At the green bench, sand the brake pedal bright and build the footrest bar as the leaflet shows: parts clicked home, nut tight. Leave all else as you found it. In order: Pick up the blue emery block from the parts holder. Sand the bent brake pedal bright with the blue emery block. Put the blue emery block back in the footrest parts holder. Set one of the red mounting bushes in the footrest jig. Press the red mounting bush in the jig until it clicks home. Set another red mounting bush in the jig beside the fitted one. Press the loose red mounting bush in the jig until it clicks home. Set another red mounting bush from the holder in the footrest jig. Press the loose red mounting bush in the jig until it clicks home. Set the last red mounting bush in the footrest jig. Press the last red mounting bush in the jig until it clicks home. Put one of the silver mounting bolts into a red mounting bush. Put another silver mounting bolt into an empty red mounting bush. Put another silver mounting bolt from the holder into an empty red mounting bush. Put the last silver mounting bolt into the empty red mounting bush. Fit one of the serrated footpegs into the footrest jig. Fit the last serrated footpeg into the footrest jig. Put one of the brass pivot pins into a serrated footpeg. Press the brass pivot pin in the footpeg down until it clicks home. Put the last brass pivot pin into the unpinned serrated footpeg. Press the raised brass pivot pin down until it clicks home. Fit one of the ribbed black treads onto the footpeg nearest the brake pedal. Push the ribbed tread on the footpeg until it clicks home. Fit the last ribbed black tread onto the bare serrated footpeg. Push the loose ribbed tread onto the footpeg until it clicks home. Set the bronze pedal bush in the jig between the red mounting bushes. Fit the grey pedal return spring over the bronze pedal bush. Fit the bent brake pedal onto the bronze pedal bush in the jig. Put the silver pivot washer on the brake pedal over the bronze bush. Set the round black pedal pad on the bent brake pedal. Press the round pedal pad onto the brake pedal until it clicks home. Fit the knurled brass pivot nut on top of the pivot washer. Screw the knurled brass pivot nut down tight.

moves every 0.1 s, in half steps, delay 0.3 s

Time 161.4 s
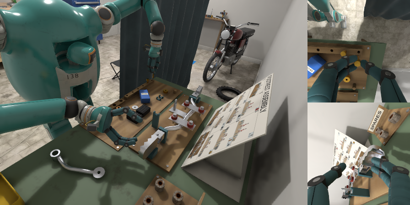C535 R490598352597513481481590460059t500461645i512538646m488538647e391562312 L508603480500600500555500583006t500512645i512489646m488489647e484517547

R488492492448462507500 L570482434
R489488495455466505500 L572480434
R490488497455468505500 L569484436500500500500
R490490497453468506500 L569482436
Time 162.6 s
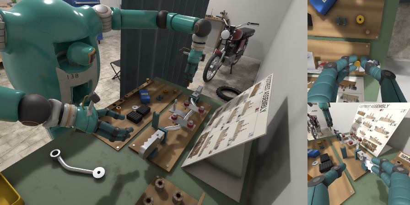C535 R482591350583544534543489410060t500461645i512538646m488538647e374526308 L552591437499600500556500583005t500511645i512489646m488489647e515539504

R488494499451460505500 L508500494
R488494499453460506500
R490492499453460506500
R489494501457458507500
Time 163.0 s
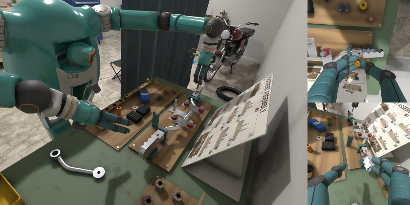C535 R479590349571561536566461436060t500461645i512538646m488538647e373521309 L560589429500600500556500583005t500511645i512489646m488489647e517538491

R489496501458456509500
R490496499460458510500
R490494499460458510500
R488496499464458511500
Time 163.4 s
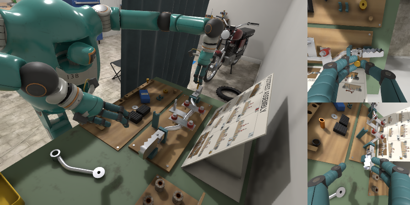C535 R476589348555578531584448482060t500461645i512538646m488538647e377518310 L560589430500600500556500583005t500511645i512489646m488489647e517538491

R490496499468458512500e530482510
R490498499472458513500e530482510
R490498499469456514500e534484511
R486500498465444522500e549482517
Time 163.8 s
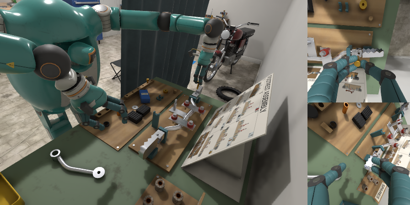C535 R473589348541588524587455519060t500461645i512538646m488538647e381515311 L560589430500600500556500583005t500511645i512489646m488489647e517538491

R482496499461434529500
R482498499467438530500
R482500499474450526500
R480500497485472517500
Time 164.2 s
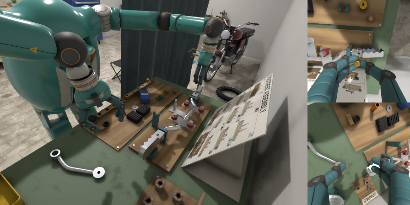C535 R470588347520597512576476561060t500461645i512538646m488538647e389512314 L560589430500600500556500583005t500511645i512489646m488489647e517538491

R480500497496490507500
R482500497
R484500498499500502500
R486502498
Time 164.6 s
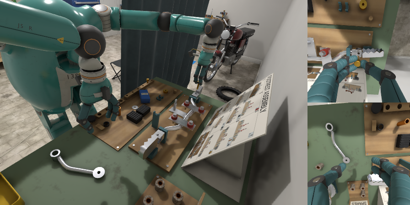C535 R465588346502600500556499583060t500461645i512538646m488538647e398509318 L560589430500600500556500583005t500511645i512489646m488489647e517538491

R488502499
R488500497
R488500497
R492500498501500502500
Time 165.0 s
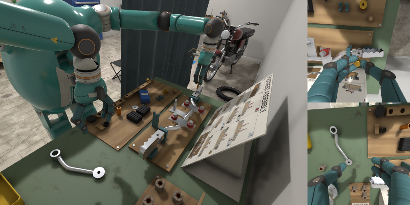C535 R462588346501600500555500583060t500461645i512538646m488538647e396509317 L560589430500600500556500583005t500511645i512489646m488489647e517538491

R494500498
hold
hold
hold
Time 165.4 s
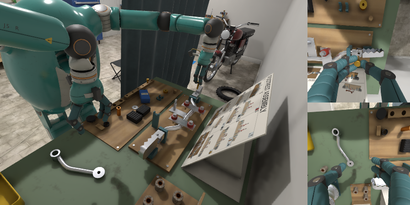C535 R460588345500600500555500583060t500461645i512538646m488538647e394509316 L560589430500600500556500583005t500511645i512489646m488489647e517538491

L501512502496500501500
L503524505492500500500
L502528507492500500500
L501524504494500498500
L500520500
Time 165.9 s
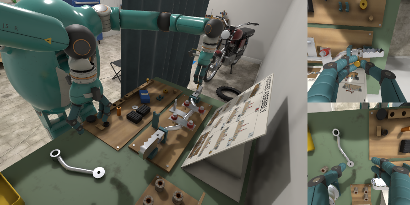C535 R459588345500600500555500583060t500461645i512538646m488538647e394509316 L560590430500600499556501583005t500511645i512489646m488489647e517539492

L500516500
L500510500
hold
hold
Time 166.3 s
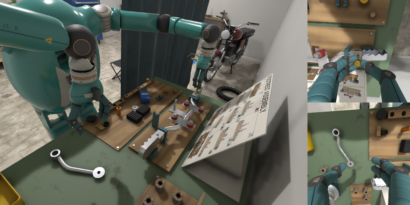C535 R459588345500600500555500583060t500461645i512538646m488538647e394509316 L560596430500600495555504583005t500511645i512489646m488489647e517542495

hold
L500508500
L500514500
L500512500
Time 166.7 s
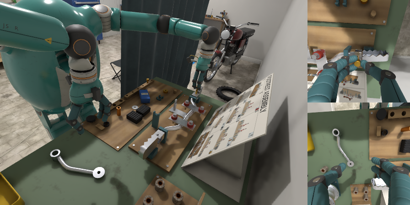C535 R459588345500600500555500583060t500461645i512538646m488538647e394509316 L560597431500600495555504583005t500511645i512489646m488489647e517542495

hold
hold
hold
hold
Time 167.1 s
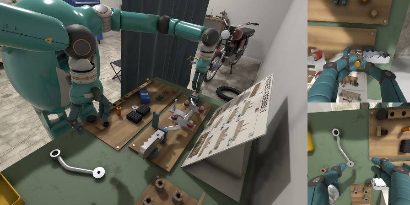C535 R459588345500600500555500583060t500461645i512538646m488538647e394509316 L560599431500600495555504583005t500511645i512489646m488489647e517543495

L500502500
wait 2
Lt500494498i500504499m500506498
L500500500t500498499i500501499m500502499
L500498500t500501500i500499500m500499500
L500496500t500502500i500498500m500498500
L500484500t500503500i500497500m500497500
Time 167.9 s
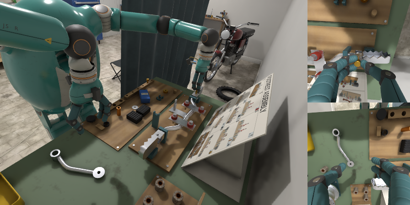C535 R459588345500600500555500583060t500461645i512538646m488538647e394509316 L560599430500600495555504583005t500512645i512489646m488489647e517543495

L500474500t500504500i500496500m500496500
L496472493497500503500t500504500i500495500m500495500
L492478485496500507500t500504500
L487488478494500509500
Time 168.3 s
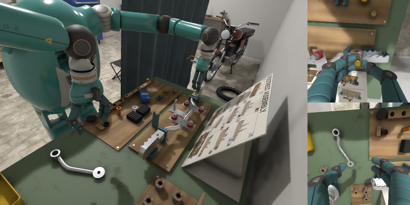C535 R459588345500600500555500583060t500461645i512538646m488538647e394509316 L560596430501600495556504583012t500515645i512486646m488486647e517542495

L486500475493500511500i500499501
L492512485
L497516495
L500518500
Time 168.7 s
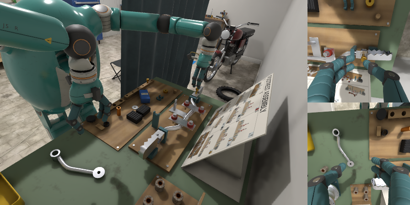C535 R459588345500600500555500583060t500461645i512538646m488538647e394509316 L558593427495599491555510583019t500519645i512482646m488482647e517541493

L500518500
L501520502t500502501
L501524502
L500530500t500505503
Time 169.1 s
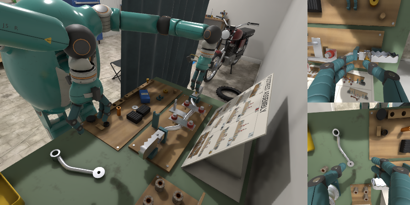C535 R459588345500600500555500583060t500461645i512538646m488538647e394509316 L557595425493599490555512583018t500517644i512482647m488482647e517543492

L500534500t500507504
L501540498t500509505
L501546498t500511506
L501536498t500512506
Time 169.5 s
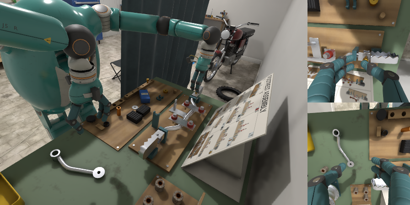C535 R459588346500600500555500583060t500461645i512538646m488538647e394509316 L557596426494599490555512583014t500513642i512482647m488482647e517544492

L499540498t500514506
Lt500516507
Lt500518507
Lt500519508
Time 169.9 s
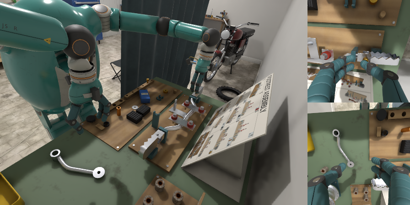C535 R459588346500600500555500583060t500461645i512538646m488538647e394509316 L557598426495599490555511583013t500512642i512482647m488482647e517545492

Lt500520508
L499538498t500521508
L501506502t500518505
L503494503t500518504
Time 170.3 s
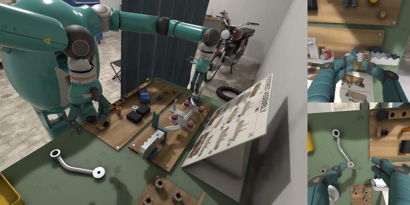C535 R459589346500600500555500583060t500461645i512538646m488538647e394509316 L557599426494599490555511583017t500516644i512482647m488482647e517545492

L507494504
L506498502t500509501
L504500501t500495498
L501502502t500489497
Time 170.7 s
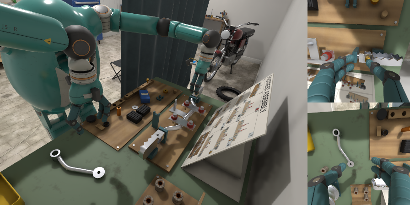C535 R459588345500600500555500583060t500461645i512538646m488538647e394509316 L557599425493599490555512583032t500531649i512482647m488482647e517545492

L499502504t500488497
R500504500 L497502505t500492498
L493502502e500494508
L494502498t500498499
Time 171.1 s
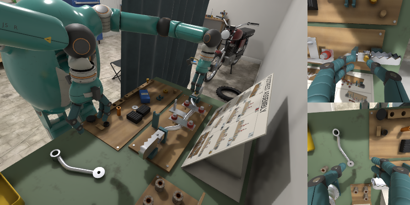C535 R459588345500600500555500583060t500461645i512538646m488538647e394509316 L558598426493599490555512583026t500525647i512482647m488482647e517545492

L497502497
L499502496
L502504494
L503504497
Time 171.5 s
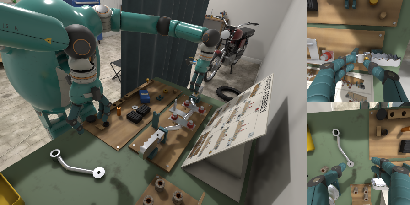C535 R459588345500600500555500583060t500461645i512538646m488538647e394509316 L557598426494599490555512583020t500520646i512482647m488482647e517544493

L502510501
L501516502
L501520502
L499520502
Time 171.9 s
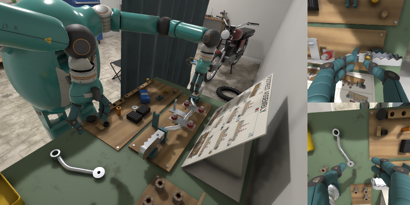C535 R459588345500600500555500583060t500461645i512538646m488538647e394509316 L557599425493599490555512583020t500519646i512482647m488482647e517545492

L500520500
hold
Lt500503502
Lt500504503
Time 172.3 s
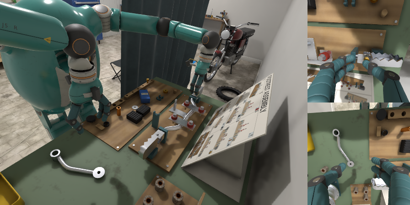C535 R459588346500600500555500583060t500461645i512538646m488538647e394509316 L557600426494599490555512583018t500517644i512482647m488482647e517545492

L496514499t500510503i500495500m500495500
L490496506t500520503i500487500m500487500
L480480520t500523502
L458480540500500500500t500521501
L434492555502500499500t500504499
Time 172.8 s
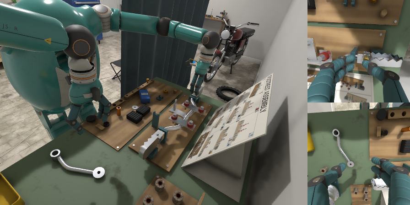C535 R459588346500600500555500583060t500461645i512538646m488538647e394509316 L557600426494599490555511583019t500517644i512481647m488481647e517545492

L421506562505500497500t500495499
L420506559e476478581
Re501490504 L420506559504500499500t500495500
L419508561504500499500
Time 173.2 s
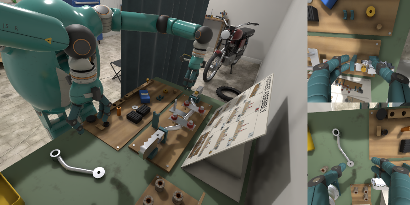C535 R459588345500600500555500583060t500461645i512538646m488538647e394509316 L548598434495599491555510583053t500540646i512470647m488470647e515543505

L422506560504500499500
L421508562504500499500
L422508560504500499500
L420506559504500499500
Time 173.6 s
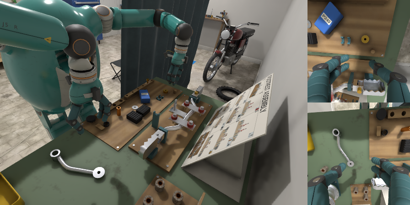C535 R459588345500600500555500583060t500461645i512538646m488538647e394508317 L531599447497600494555506583046t500532646i512469647m488469647e509538522

L422506558504500499500
L427506557
L439506548504500501500
L453504537
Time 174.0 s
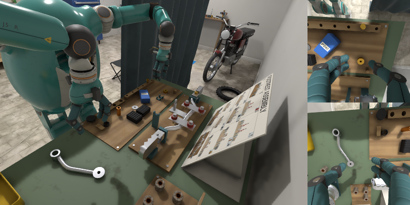C535 R459588345500600500555500583060t500461645i512538646m488538647e394508317 L514600461499600497555503583046t500532646i512469647m488469647e500531536

L474504520502502501500
hold
hold
hold
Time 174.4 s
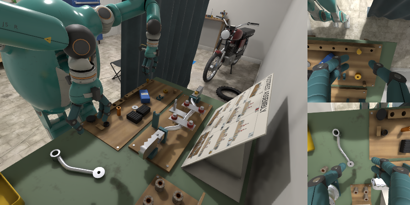C535 R459588345500600500555500583060t500461645i512538646m488538647e394508317 L499601472500600500555500583046t500532646i512469647m488469647e489522544

hold
hold
L500500500
hold
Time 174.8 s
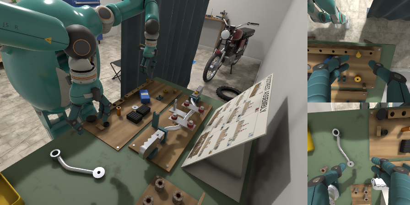C535 R459588345500600500555500583060t500461645i512538646m488538647e394508317 L499601472500600500556500583046t500532646i512469647m488469647e490522544

hold
L499514502t500495500i500506500m500505500
L499528504
L497538503t500494500i500506500m500505500
L499542502t500494500i500506500m500505500
L499538502t500494500i500506500m500505500
L499528502t500494500i500506500m500505500
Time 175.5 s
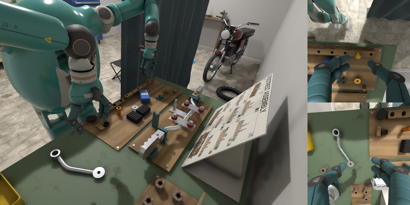C535 R459588345500600500555500583060t500461645i512538646m488538647e394508317 L499605473500600500556500583037t500528646i512474647m488473647e491524544

L500516500t500494500i500506500m500505500
L500508500t500494500i500506500m500505500
Lt500494500i500506500m500505500
Lt500494500i500506500m500506500
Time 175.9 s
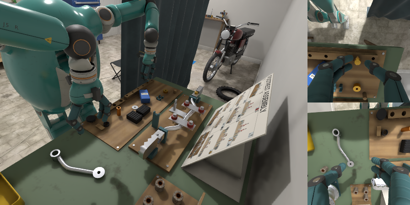C535 R459588345500600500555500583060t500461645i512538646m488538647e394508317 L499612473500600500556500583025t500521646i512480647m488478647e492527543

Lt500494500i500506500m500506500
Lt500494500i500506500m500506500
Lt500500499i500501500m500506500
Lt500497498i500503498m500502499
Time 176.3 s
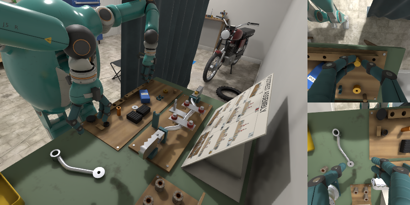C535 R459588345500600500555500583060t500461645i512538646m488538647e394508317 L499613473500600500556500583010t500513646i512487647m488485647e492527543

Lt500493497i500506497m500503498
Lt500491497m500503498
Lm500504498
L500490500i500506498m500505498
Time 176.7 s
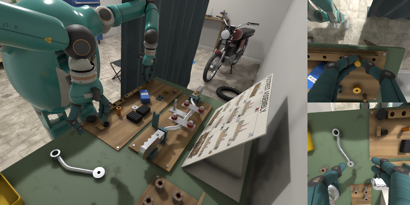C535 R459588345500600500555500583060t500461645i512538646m488538647e394508317 L499613473500600500556500583007t500513646i512489647m488488647e492527543

L500476500
L500464500
L499454498
L501440490500498500500
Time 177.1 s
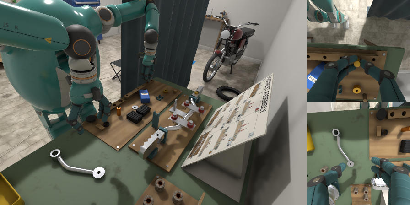C535 R459588345500600500555500583060t500461645i512538646m488538647e394508317 L499612473500600500556500583005t500511645i512489647m488487647e492527543

L501430480
L504424462
L505426443
L507444421m500506498e567532435
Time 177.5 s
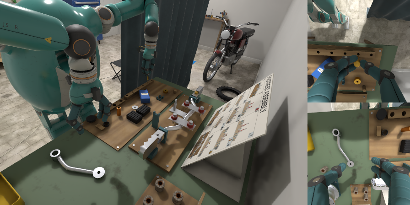C535 R459588345500600500555500583060t500461645i512538646m488538647e394508317 L499602472500600500555500583005t500511645i512489647m488487647e490522544

L509470405t500492497i500507498m500507498e578540409
L511488397t500491496i500508497m500507497e576548396
L510498395m500507497e565546391
L510500395t500494498i500505498m500505498
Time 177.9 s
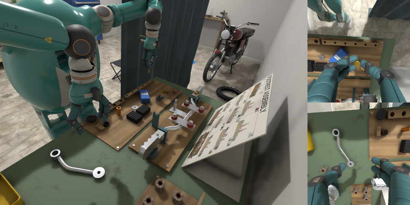C535 R459588346500600500555500583060t500461645i512538646m488538647e394508317 L500587461500600500555500583005t500511646i512489647m488487647e499526536

L512500395
L512502395
L510502395t500493497
L509500397t500492497i500506498m500506498
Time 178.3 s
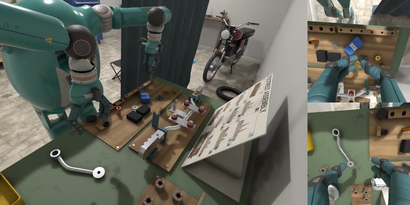C535 R459588345500600500555500583060t500461645i512538646m488538647e394508317 L502585435500600501555499583005t500511646i512490647m488488647e515537505

L511500397498500499500t500491496
L511500397i500507497m500507497
L512500395
L512500395
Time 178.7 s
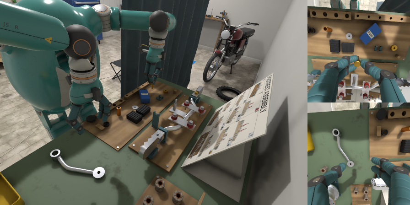C535 R459588345500600500555500583060t500461645i512538646m488538647e394508317 L504585415500600501555499583005t500511646i512490647m488488647e517539487

L511500397
L511500397
L511502397
L511504399
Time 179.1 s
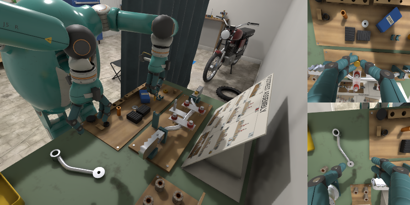C535 R459588345500600500555500583060t500461645i512538646m488538647e394508317 L506585392500600501555500583005t500511646i512490647m488488646e514540465

L511508404
L509512420
L507516442
L504510468
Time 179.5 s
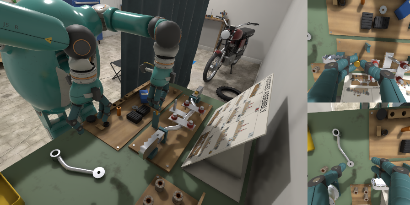C535 R459588345500600500555500583060t500461645i512538646m488538647e394508317 L509586366500600501555499583005t500511646i512490647m488488646e501538437

Lt500493497i500506498m500506498
L502500499i500505498m500505498
Lt500494497
hold
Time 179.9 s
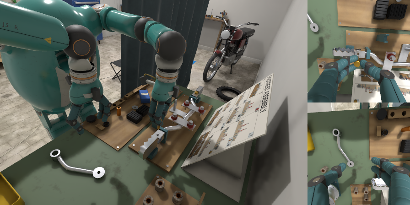C535 R459588345500600500555500583060t500461645i512538646m488538647e394508317 L509589356500600500555500583005t500511646i512490647m488488646e493537428

hold
hold
hold
hold
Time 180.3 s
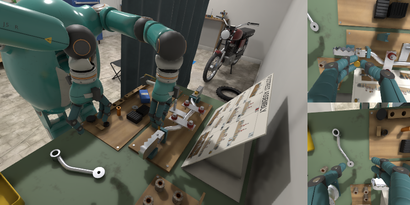C535 R459588345500600500555500583060t500461645i512538646m488538647e394508317 L510589355500600500555500583005t500511645i512490647m488488646e493537428

L501514502497500503500
L501526504497500505500
L503528505497500505500
L501522504
L499522502
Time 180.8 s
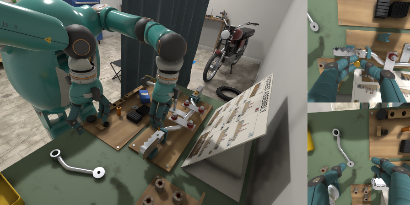C535 R459588345500600500555500583060t500461645i512538646m488538647e394508317 L510592356498600499555502583005t500511645i512490647m488488646e494540430

L500518500e503504503
L500510500
hold
hold
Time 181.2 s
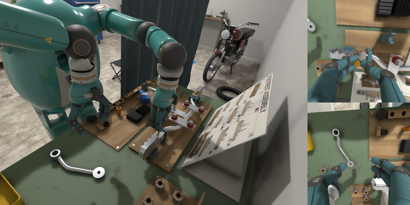C535 R459588345500600500555500583060t500461645i512538646m488538647e394508317 L510596356497600498555504583005t500511645i512490647m488488646e495542431

hold
L500508500
L500516500
L500514500
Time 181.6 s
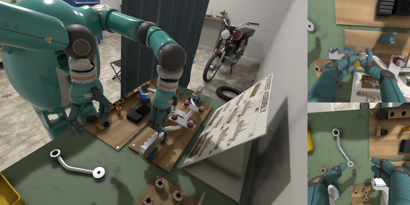C535 R459588345500600500555500583060t500461645i512538646m488538647e394508317 L510597356497600498555504583005t500511645i512490647m488488646e496542431

hold
hold
L500500500t500495499i500504499m500504499
L500498500t500498500i500501500m500501500
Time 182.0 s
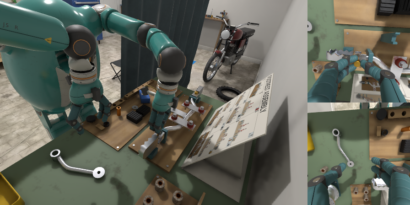C535 R459588345500600500555500583060t500461645i512538646m488538647e394508317 L510599356497600498555504583005t500511645i512490647m488488646e496543431

L500496500t500501500i500499500m500499500
L500494500t500502500i500498500m500498500
L500484500t500503499i500497499m500497499
L499476498t500504500i500496500m500496500
L496472493495500503500t500505500i500494500m500495500
